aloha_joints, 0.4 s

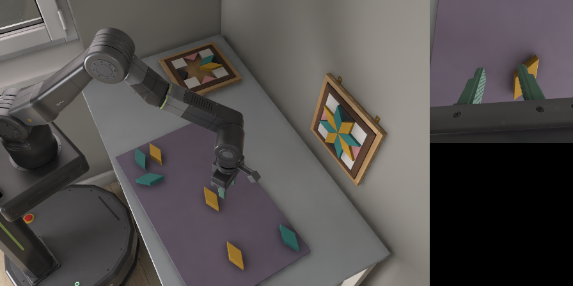R joints 51 59 58 0 63 25, 417 -536 64, 0 0 -100, -97 -26 0, 46. Torso joints 433. Base. Camera -61 -997 1169, 41 44 -80, 73 -68 0
[0.883, 1.028, 1.018, 0.003, 1.096, 0.428, 0.41, 0.433, 0.000, 0.000, 0.000]

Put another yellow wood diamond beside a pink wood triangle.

[1.063, 1.132, 0.797, -0.003, 1.209, 0.308, 0.41, 0.433, 0.000, 0.000, 0.000]
